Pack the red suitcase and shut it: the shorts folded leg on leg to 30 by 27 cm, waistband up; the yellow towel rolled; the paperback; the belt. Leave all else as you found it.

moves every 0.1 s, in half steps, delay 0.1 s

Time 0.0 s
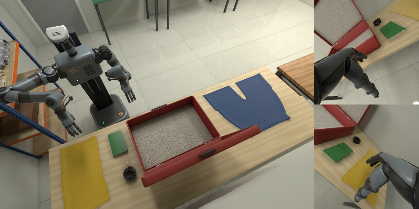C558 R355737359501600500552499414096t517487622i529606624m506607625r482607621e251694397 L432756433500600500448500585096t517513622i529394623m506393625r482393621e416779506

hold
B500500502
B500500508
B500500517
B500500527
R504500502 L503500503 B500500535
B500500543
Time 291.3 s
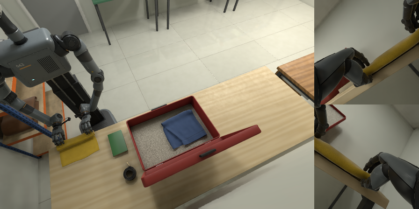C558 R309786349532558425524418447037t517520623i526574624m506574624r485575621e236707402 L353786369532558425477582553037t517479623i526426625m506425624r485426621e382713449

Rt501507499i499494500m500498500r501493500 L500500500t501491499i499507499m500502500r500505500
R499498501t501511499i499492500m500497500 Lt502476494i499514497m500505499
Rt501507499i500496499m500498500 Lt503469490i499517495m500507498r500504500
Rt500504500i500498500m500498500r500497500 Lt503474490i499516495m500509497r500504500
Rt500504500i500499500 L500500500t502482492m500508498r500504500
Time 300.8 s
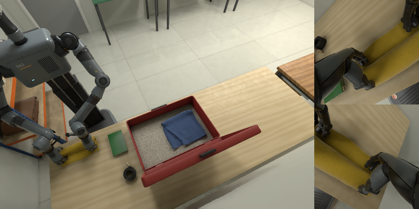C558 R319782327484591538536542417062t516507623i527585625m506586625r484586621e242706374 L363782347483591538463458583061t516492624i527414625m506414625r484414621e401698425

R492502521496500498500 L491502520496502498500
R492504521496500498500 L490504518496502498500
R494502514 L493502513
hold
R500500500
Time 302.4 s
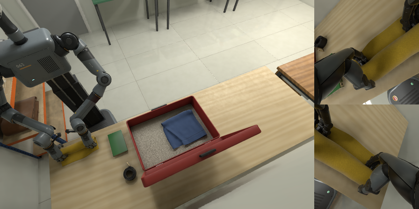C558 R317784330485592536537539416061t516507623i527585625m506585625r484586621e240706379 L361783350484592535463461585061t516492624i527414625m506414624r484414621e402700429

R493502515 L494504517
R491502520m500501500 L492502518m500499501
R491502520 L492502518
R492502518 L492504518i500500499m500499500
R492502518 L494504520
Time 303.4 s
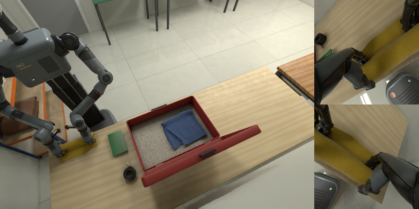C558 R314784339485592536537539416062t516507623i527586625m506587625r484586621e235705384 L358783358484592535464461585062t516492624i527414624m506413624r484414621e403701435

R491502517m500499500 L492502518m500500501
R492502518 L494504520
R492502518 L494504520m500501500
R493502515i500499500 L494504517
R494502511 L494502514i500501500
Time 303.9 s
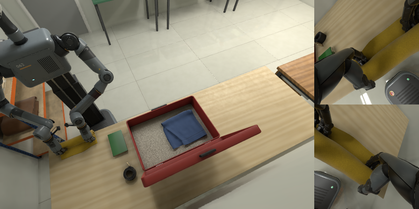C558 R312784343485592536537539416062t516507623i527586625m506586624r484586621e233704387 L356783362484592535463462585062t516492624i527414625m506414625r484414621e404702438

R498502507 L497502508
hold
hold
R499500501499500499500m500501500 L500502503500500500500t501501500m500499500r500499500
R497494503492500497500t500494500i501506500m500507500r499506500 L500498506493500496500t501506500i501494500m500493500r499494500
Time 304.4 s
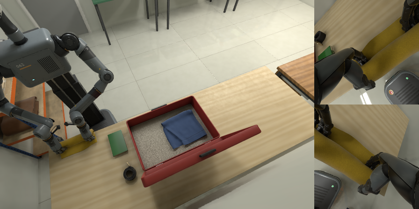C558 R311784344485593535537538415062t516507623i527585625m506586624r484586621e232704388 L355783363485593535463462585062t517493624i527414625m506414624r484414621e404702439

R498488504483500494500t500498500i500504500m500504500r500502500 L501492510485498493500t500503500i500496500m500495500r500497500
R498484504478500491500t500494500i501507500m500507500r499506500 L500488508479498490500t500506500i501492500m500492500r500495500
R498484504476500489500t500498500i500502500m500502500r500502500 L498484507476500489500t500503500i500497500m500497500
R498484504476500489500t500496500i500503500m500503500r500504500 L497484506476500489500t500504500i500497500m500498500r500497500
R498484504476500489500i500502500 L498486504476500489500m500499500r500498500
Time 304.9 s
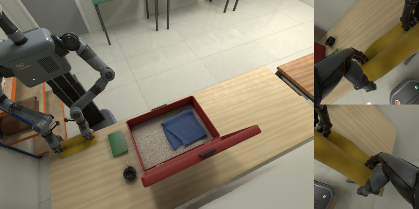C558 R311780344492598517539519410074t516502624i528592625m506593624r483592621e227702396 L356780365493598517460481590076t517499624i528407625m506406625r483408621e405703446

R498484504475500488500r500502500 L497486503476500489500r500498500
R498486504475500488500t501498500m500501500r500502500 L498488504476500489500t500501500i500499500e502500520
R496494504475500488500r500501500 L497494508476500489500
R496502504475500488500i500501500m500501500r500501500 L497502508475500488500t500501500i500499500m500499500r500499500
R496506507475502488500m500501500 L497508508475500488500
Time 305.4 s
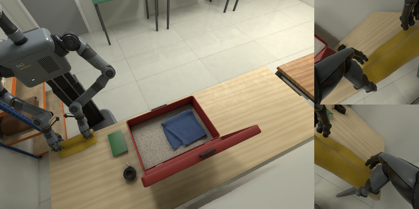C558 R311778345504600492540491409079t517499623i528594625m506594624r483595621e225699409 L355778365504600492460509591079t517501624i528406625m506405625r483406621e404704452

R496506507473502489500t500499500i500501500m500501500r500501500e510496551 L497508508473500489500t500501500i500499500m500499500r500499500
R496506507473500489500m500501500 L497506508473502489500r500499500
R497506506473500489500i500501500m500501500r500501500 L497506508475500488500t500501500i500499500m500499500r500499500
R498508507475500488500 L496508507475500488500r500499500
R497508508473498487500t500501500i500499500r500499500 L494510508473500489500t500499500m500501500r500501500
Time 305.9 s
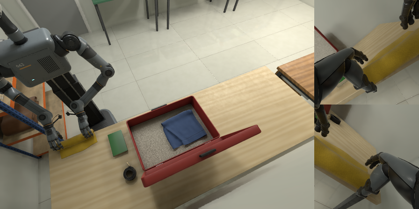C558 R310779346512595471538468413081t517498623i528595625m506596624r483596621e227698420 L355779367514595471462532587081t516502624i528404625m506404625r483404621e401706456

R495512510471498486500i500499500r500499500 L495512510472500488500i500501500m500501500e489508497
R495514510469500485500t500502500i500499500m500498500 L494514511471500486500i500502500m500502500
R495516510469500485500i500499500r500499500 L497516511471500486500t500495500i500503500
R497516511469500485500i500498500m500498500r500498500 L495516513469500488500t500498500i500501500m500502500r500501500
R497516511469500485500t500505500i500498500 L495518513469500488500t500496500i500502500m500502500
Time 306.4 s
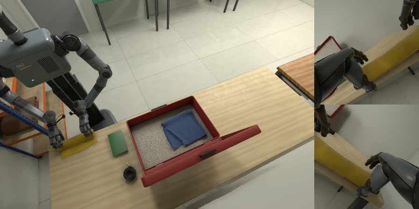C558 R309783348524579443531438428077t517500624i528593625m506594624r483594621e226700411 L353782369525579444468562572075t517498624i528407625m506407625r483406621e395709455

R495516513471500486500t500503500i500498500m500497500r500498500 L495518513471500486500t501490501i500507501m500505500r500505500
R497514508475498488500t500504500m500498500r500496500 L497514508473500487500t500498500i500504500m500503500
R500514503478498491500t500512500i499493500m500495500r501493500 L500512503476500489500t500492500i500504500m500503500r501506500
R499512499478500491500t500504500i500496500m500496500r500496500 L500512500480500491500t500502499i500498499m500502500r500501500
R500512500480502491500i500496500m500495500r500497500 L500510500482500492500i500499500m500501500r500504500
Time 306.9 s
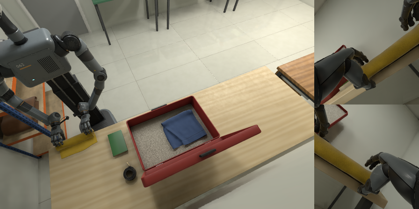C558 R309786349532560427524420445062t517509624i527587625m506589624r484588621e234706406 L353785370532561427476579556064t517492624i527411625m506411625r484412621e385713452

R500506500489500494500t500508500i500495500m500496500 L499506501487500495500t500490500i499507500m500505500r501506500
R500502500t500499500i500498500m500498500 Lt500499500i500502500m500502500r500502500
L500500500t500493500i500503500m500502500r500503500
Rt500498500i500498500m500497500r500497500 Lt500502500i500501500m500502500r500501500
Rt500505500m500499500r501493500 Lt500498500m500501500r500504500
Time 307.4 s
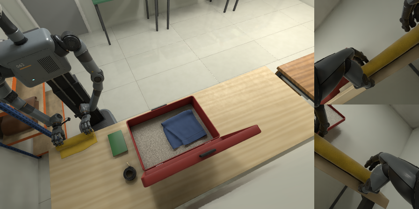C558 R309786349533557425523418448059t517509624i527585625m506585625r484586621e237707405 L353786370533558425477582553056t517487624i527415625m506414625r484416621e381714450

Rt500501500i500498500m500498500r500498500 L501502499t500492499i500506500m500503500r500504500
Rt500506500i500496500m500498500r500495500 Lt500499500i500500499m500501500r500501500
Rt500498500i500500499m500499500r500501500 Lt500504500i500500499m500502500r500498500
Rt500501500i500498500m500498500r500498500 Lt500503500i500501500m500503500r500501500
R501502499t500502500i500499500r500495500 Lt500497500m500501500r500505500
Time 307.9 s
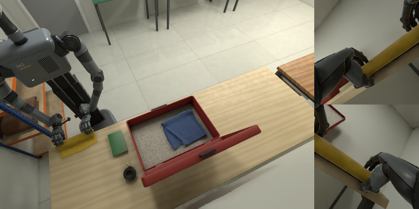C558 R309786349533557425523418447053t517512624i527581624m506583625r484582621e237707405 L353786370533558425477582553054t517487624i527418624m506417625r484418621e381714450

Rt500509499i500495500m500497500 Lt500489499i500506500m500502500
Rt500501500i500499500m500499500r500498500 Lt500498500i500501500r500502500
Rt500498500m500499500r500503500 Lt500504500m500502500r500498500
R500500500t500498500i500500501r500499500 Lt500503500i500502500m500504500r500501500
Rt500510499i500494500m500497500r500496500 L501500499t500494500i500504500m500502500r500504500
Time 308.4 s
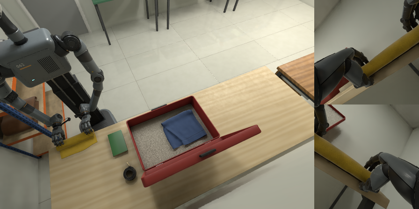C558 R309786349533557425523418447048t517515623i526579625m506581625r485578621e237708405 L353786370533558425477582553047t517484623i526421625m506421625r485422621e381714450

Rt501521496i499488498m500494499 Lt501483498i499509499m500503499
Rt500499500i500499500m500498500r500501500 Lt500498500i500501500m500501500r500501500
Rt500502500i500497500m500498500r500498500 Lt500492498i500506499m500506499r500505500
Rt500501501i500498500m500498500r501494500 Lt501485496i499511498m500509499r501506500
Rt500506500i500495500 Lt502476493i499516497m500510498
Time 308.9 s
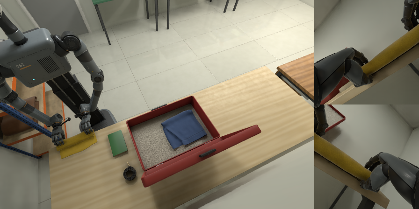C558 R309786349533557425523418447033t517524623i526572624m506576624r485573621e237708405 L353786369533558425477582553026t517471622i526429624m506426624r485428621e381714450

Rt500506499i500496499m500497499 Lt503476492i499516497m500510498r500504500
Rt500507498i500495499m500497499r500497500 Lt502480492i499515496m500510498r500505500
Rt500503499i500497499m500498500r500497500 Lt503481492i499516495m500509498
R500498497i500498500 Lt503480492i499517495m500509498r500505500
Li499518495m500510498
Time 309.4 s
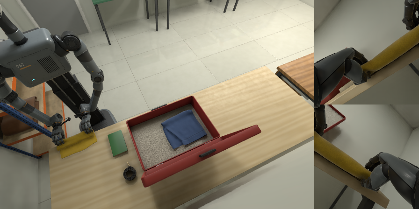C558 R309786349533558425523418447027t517527622i525568624m506573624r486568621e237707405 L353786369533557425477582553013t517462620i525433624m506432624r486434621e381714450

R500500497 Lt503479491r500504499
Rt500503500m500499500r500499500 Lt503478490i498519494m500510497r500504499
Li498519494m500511497
R502502496t500504500r500498500 L500502497t503477490r500504500
Ri500498500m500499500 Li498520494
hold
Rt500504499i500497500m500498500r500498499 Lt503476489i498520493m500511496r500503499
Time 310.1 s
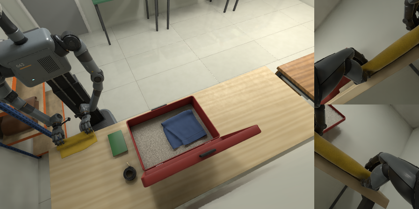C558 R309786349533558425523418447024t517527623i525566624m506570624r486565621e237707405 L353786369533557425477582552011t517462621i525434625m506434625r486439622e381714450

Lt503475489i498520493r500504499
Rt500505499 Lm500511496
Rm500499500r500498500
Ri500498499 Li498521493
Lm500512496
Rm500499500
Ri500498500 Lt503474488i498521492
R503500494 Lr500504499
R503498492504500502500 L502500496507500502500
R503492492510500505500 L503496494511500503500
R505488487514502506500t501506499i500498500m500499500 L504492493515500507500
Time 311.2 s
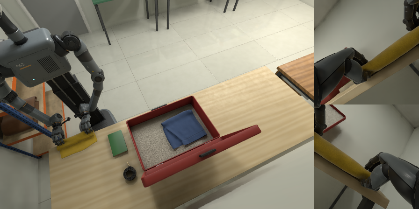C558 R309786349532561428524421444025t516526623i525565624m506570624r486565621e235706405 L353785369532560427476580555011t517462622i525435625m506435625r486440622e384713451

R505484487517500509500 L505490490520500509500i498521492
R506482486520500509500t501508499i500497500r500499500 L505486487522502509500
R505486490522500509500t500507499i500496499m500498500r500498500 L505486487522502509500
R505484490521500510500t500508499i500495499e480482519 L505484490520500509500
R504484493520500509500t501509498i500494498m500497499r500498500e484484524 L505484490520500509500m500511496
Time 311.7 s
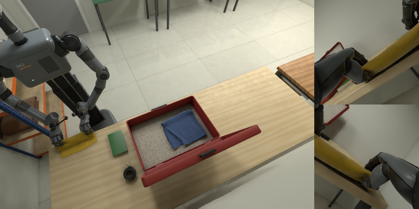C558 R310782346526576440531435431019t517531623i525565625m506568624r486563621e228701408 L354782367526576440470565569011t517463622i525436625m506436625r486441621e393710454

R506486492521500508500t501510497i499494498m500497499r500498500 L505486490522500509500
R505488490521500510500t501511497i499493498m500496499r500497500 L505488490522500509500e524488502
R505488487521500510500t501511497 L503488489520502509500
R505488487520500509500t501512496i499492498 L505488487520502509500t503472487
R505488487520500509500t501513496m500497499 L506488486522500509500i498520493
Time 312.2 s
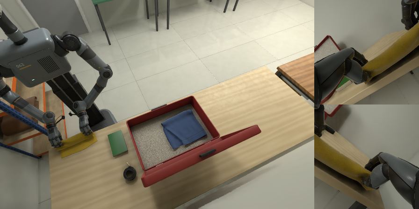C558 R311779343519588456535452420016t517532623i525563624m506566624r486561621e226699415 L355779364519588456465548581011t517464622i525436625m506437625r486441621e399707455

R505490490521502510500t501515495i499491497 L506490486522498509500
R505490487521502510500m500496499 L505490487520500509500
R503490486521500510500t501517494i499491497 L507490487520500509500m500511496r500503500
R505490485520500509500i499490497 L507490487522500509500t504471487i498520493
R506492486522500509500t502519493 L507492485522500509500
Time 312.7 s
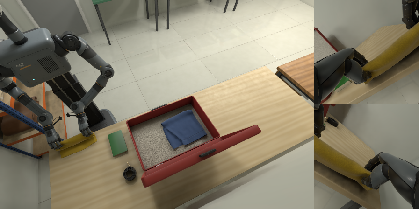C558 R313777341511596474538472412014t517533623i525562624m506564623r486561621e233701423 L357777362511596475462527588011t517465623i525437625m506438624r486442622e401706455

R505494487522500509500i499489497m500496499 L506494483522500509500t504470486i498520492e512492481
R505496487522500512500t502521493 L506492483520500509500t504469486m500511496e512492478
R507498487522500512500t502522492i499488497m500496499r500498499 L506494483520500509500r500502499e509494478
R507498487522500509500t503523491i499488496m500495499 L507496485522500509500
R507498487522500509500t503525490i499486495m500494498r500497500 L507498485522500509500
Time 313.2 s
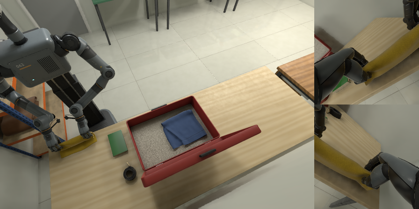C558 R314776337502600495539495408012t517533623i525561624m506563623r486561621e231703411 L358776358502600496460504592011t517466623i525439624m506439624r487443621e404704449

R507500487521500510500t503526490i499486495 L507498485522500509500t504468485i498520492
R507500485522500512500t503527489i499486495m500494498 L507500485522500509500
R508500482524500511500t503528488i499485494 L506500483521500510500
R508502482522500509500t504529487i499484494m500493498r500497499 L508502482521500510500
R506502483522500509500t504530487 L508502482521500508500t504467485
